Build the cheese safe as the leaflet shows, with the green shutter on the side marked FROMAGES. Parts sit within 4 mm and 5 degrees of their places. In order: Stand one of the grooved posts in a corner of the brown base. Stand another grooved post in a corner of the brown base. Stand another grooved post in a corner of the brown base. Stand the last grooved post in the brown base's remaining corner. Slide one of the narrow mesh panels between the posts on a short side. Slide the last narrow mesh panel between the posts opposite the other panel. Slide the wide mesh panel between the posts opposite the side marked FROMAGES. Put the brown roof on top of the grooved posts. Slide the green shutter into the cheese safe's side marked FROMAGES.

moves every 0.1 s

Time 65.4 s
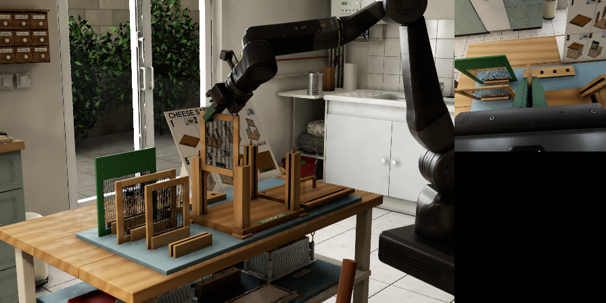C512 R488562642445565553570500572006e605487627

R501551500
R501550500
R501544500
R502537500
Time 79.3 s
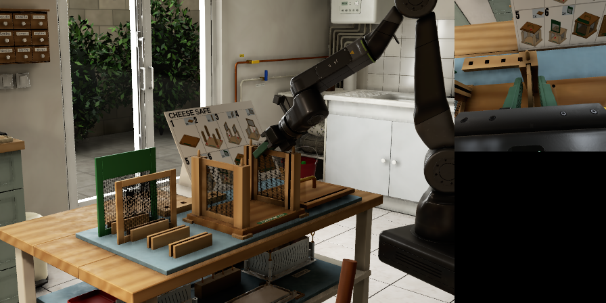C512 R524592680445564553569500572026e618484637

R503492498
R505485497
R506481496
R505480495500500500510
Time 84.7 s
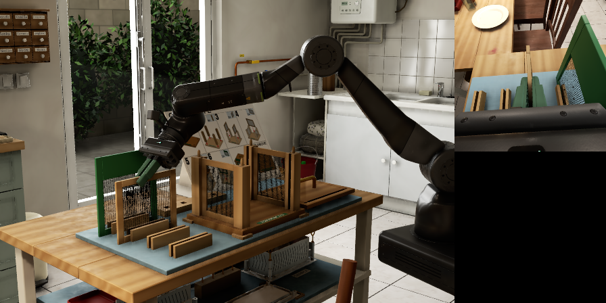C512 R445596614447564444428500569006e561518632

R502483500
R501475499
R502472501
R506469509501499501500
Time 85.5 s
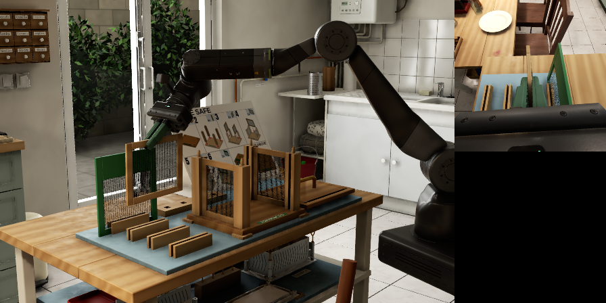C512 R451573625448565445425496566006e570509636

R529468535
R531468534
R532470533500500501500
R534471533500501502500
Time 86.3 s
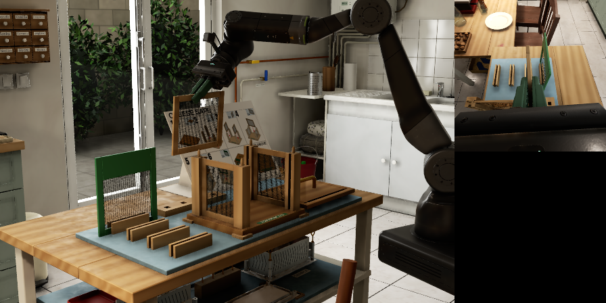C512 R480548654445564446426493567006e595493645

R543484522497502496500
R536491515497502496500
R525499510498501497500
R512507505
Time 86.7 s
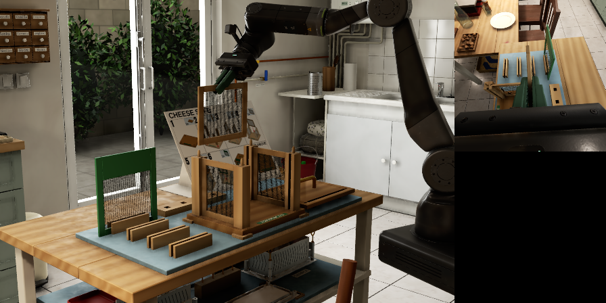C512 R494544661446564445428499570006e605489646

R504510501
R501507500
hold
hold
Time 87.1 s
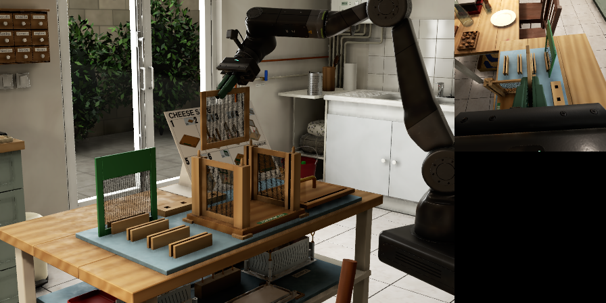C512 R495547662447564445428500569006e605489646

hold
R502504499
R502509499
R501511499
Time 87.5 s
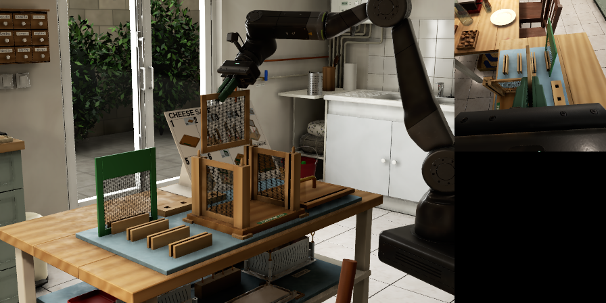C512 R495550661447564445428500569006e605489646

R501510499
R501506499
hold
R502499500
hold
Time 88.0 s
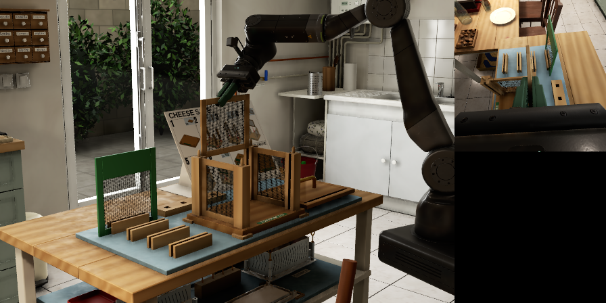C512 R495553661447564445428500569006e604489646

hold
hold
R501510500
R501524500
R501538500
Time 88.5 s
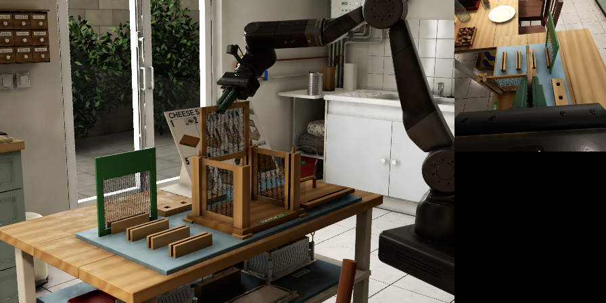C512 R495560661447564445428500569006e602490647

R502545500
R502550500
R502549500
R502545500
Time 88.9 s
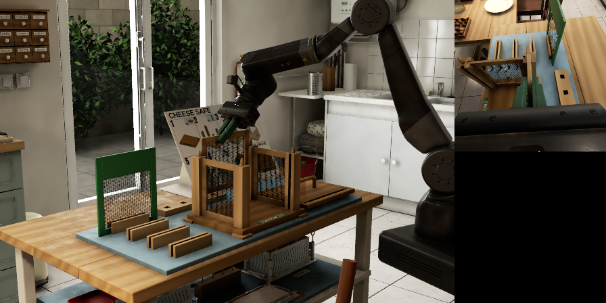C512 R495581661447564445428500569006e596494651

R502537499
R502526499
R502515499
R502506500
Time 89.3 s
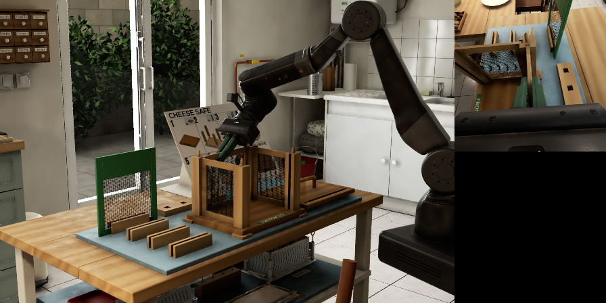C512 R495591661447564445428500569006e591497653

hold
hold
R501501500500500499520
hold
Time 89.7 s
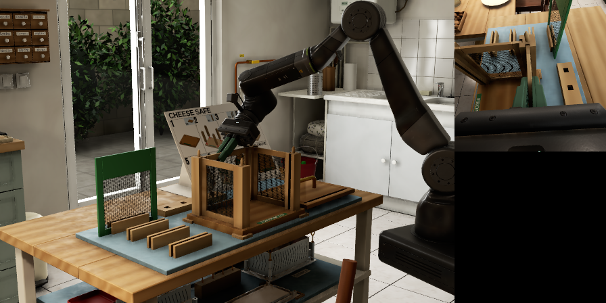C512 R495591661447564445428500569006e590497653

R502501499500500500500
hold
hold
R501499500
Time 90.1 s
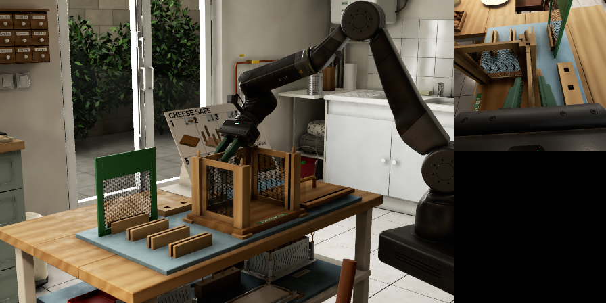C512 R495592661447564445428500570026e590497653

R501497500
R503491502
R505485503
R507481505
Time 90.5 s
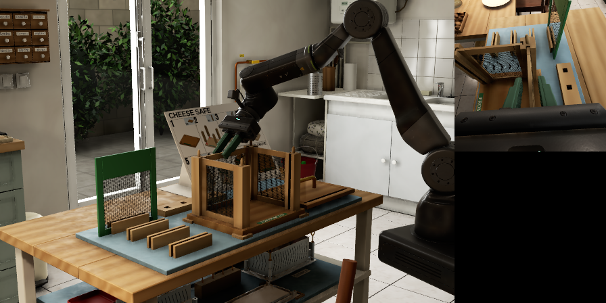C512 R496588662447564445428500569026e592496653

R508479506500500500518
R517481507
R528484509499499500500
R541487511499498500500
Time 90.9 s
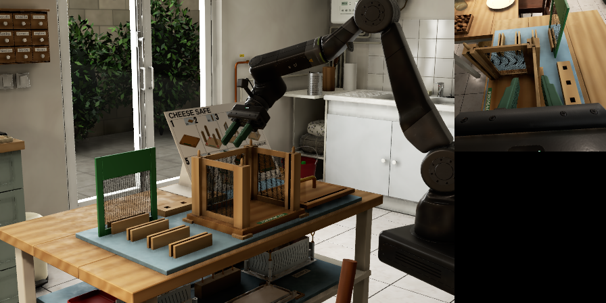C512 R505580666447564444427501569043e599493652

R549491514499497500500
R552496517499497501500
R552500520499498502500
R549507525499499502500
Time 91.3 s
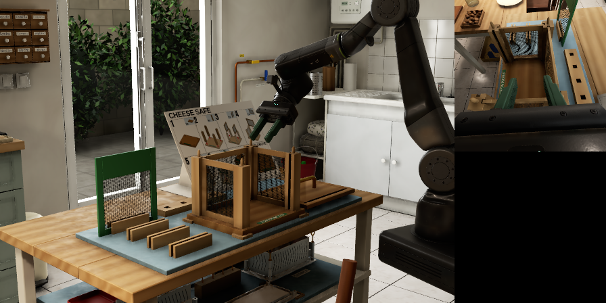C512 R526579674448562441425500567044e610489653

R545513528499500501500
R541520531499500501500
R539524531499501501500
R537527532499501500500
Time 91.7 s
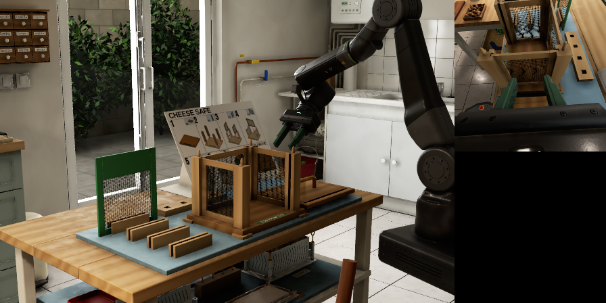C512 R544588687446560441426500568044e613490661

R536528531499501500500
R535529531499501500500
R534529531499501500500
R533529531499501501500
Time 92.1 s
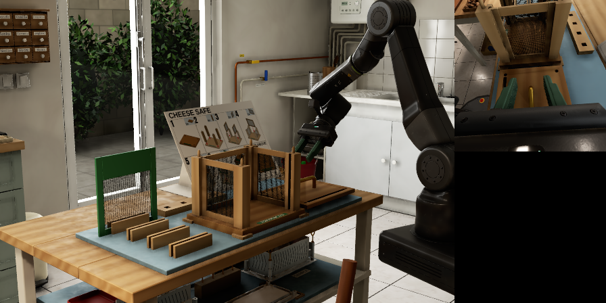C512 R558601701445558441427501569044e614495675

R532527528499501501500
R526522522
R518515515500501500500
R509507507
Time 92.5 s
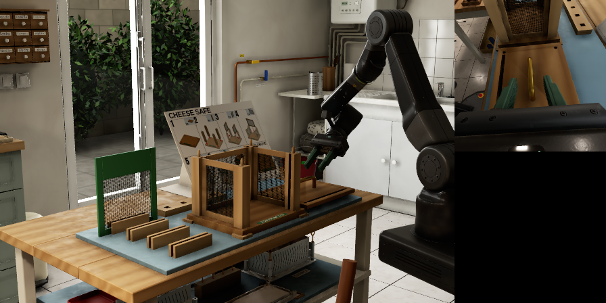C512 R568609710443557441428501570044e616502687

hold
hold
hold
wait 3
R499499499
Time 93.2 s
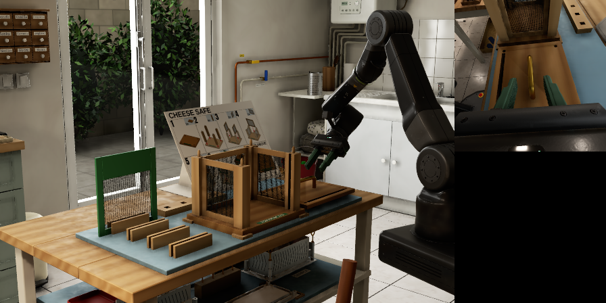C512 R568609710443557441428501570044e616502687

hold
hold
hold
R493507491500500501500
R486514483
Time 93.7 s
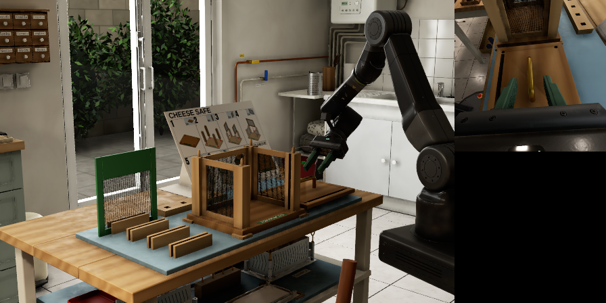C512 R567610709443557441428500570044e615502688

R482518479
R482518480501499500500
R484516482
R487513485
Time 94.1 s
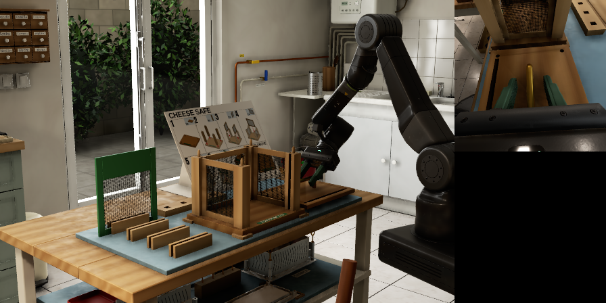C512 R558619700443557441428500569044e609505688

R493508490
hold
hold
R501499500500500500460
R500499500500500500460
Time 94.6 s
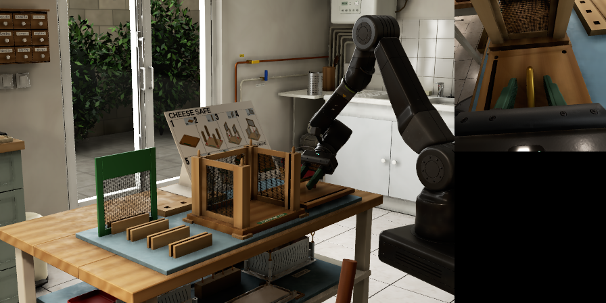C512 R557620698443557441428500569044e607506688

R500499500500500500460
hold
R501499499500500500462
hold
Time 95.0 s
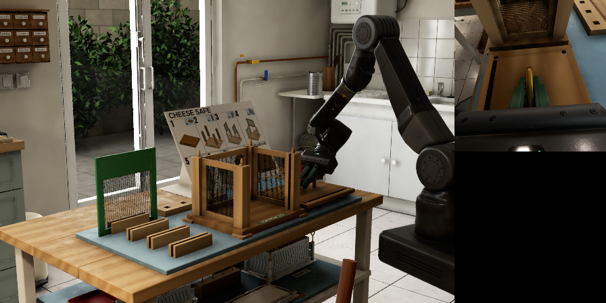C512 R557620698443557441428500569012e607506688

hold
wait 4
R501492499
R501483499
R501467500499500501500
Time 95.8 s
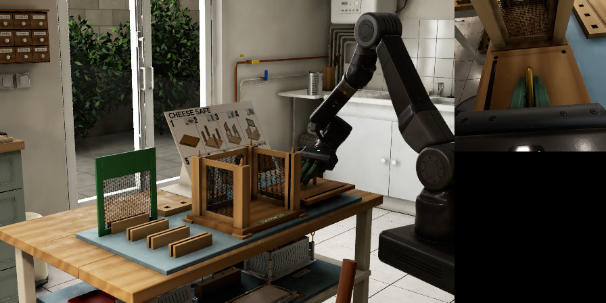C512 R557616698443557440428500569012e608504686

R501453500498500502500
R501446501496501503500
R500444500495500504500
R497444499494500505500
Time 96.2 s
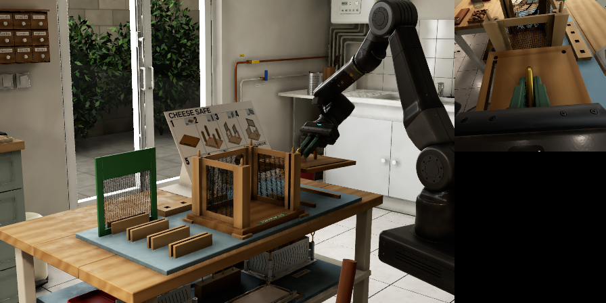C512 R557593699441551437428501569012e615496676

R494445495495500505500
R488448488496501504500
R481454481497501502500
R474465473500500499500
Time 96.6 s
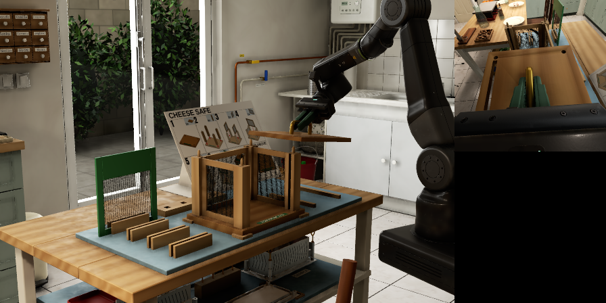C512 R551573693438545436429502570012e620489665

R468476467503499497500
R466484463504499497500
R466489462504500497500
R466492461503500497500
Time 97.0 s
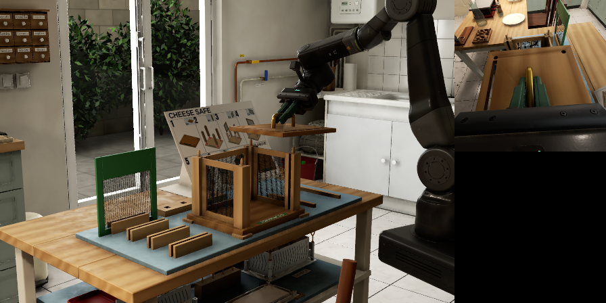C512 R536567677441552438428502570012e620486653

R465493461503500497500
R465495461503500498500
R465496460503500499500
R466498461503500500500
